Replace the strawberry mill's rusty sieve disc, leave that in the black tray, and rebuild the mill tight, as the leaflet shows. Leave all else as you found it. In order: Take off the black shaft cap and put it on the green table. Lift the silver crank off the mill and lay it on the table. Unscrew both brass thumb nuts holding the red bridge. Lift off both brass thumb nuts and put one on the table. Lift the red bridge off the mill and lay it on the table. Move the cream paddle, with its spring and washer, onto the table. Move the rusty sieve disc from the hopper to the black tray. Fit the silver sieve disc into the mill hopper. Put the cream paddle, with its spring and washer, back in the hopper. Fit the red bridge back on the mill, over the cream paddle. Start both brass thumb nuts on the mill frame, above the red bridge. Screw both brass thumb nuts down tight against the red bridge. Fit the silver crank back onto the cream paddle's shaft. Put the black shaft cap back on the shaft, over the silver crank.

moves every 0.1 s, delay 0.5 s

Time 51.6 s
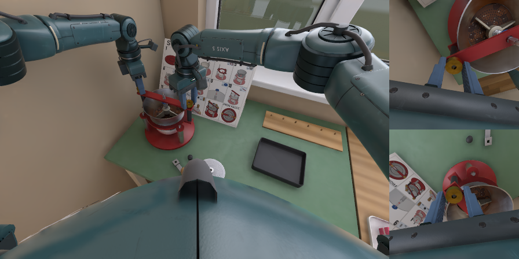C552 R493604359500600500425500433037e553536314 L449604379500600499548500412037e420531312 E501553

R500499500500554500500 L500500500500554500500
R500500500501556500500 L499500500500556499500e499500501
R500500500501556499500 L500500500499556499500
R500500500500557500500 L500500500499557500500
R500500500500556500500 L500501499499556500500
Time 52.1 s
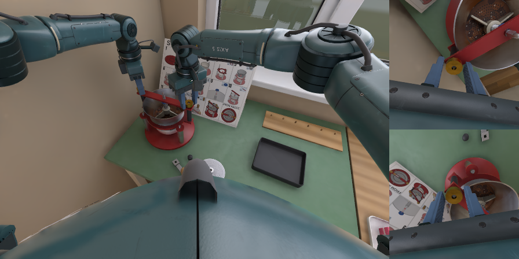C552 R493604359500600500413500451037e553536314 L449604379500600500528500404037e421531312 E501553

R501500501500556500500 L500500500500556500500
R500500500501556500500 L500499500500556500500e499501500
R500500500501557500500e499494500 L500500500499557500500
R500500500501556500500 L500500500499557500500
R500499500500557500500 L500500500499557499500
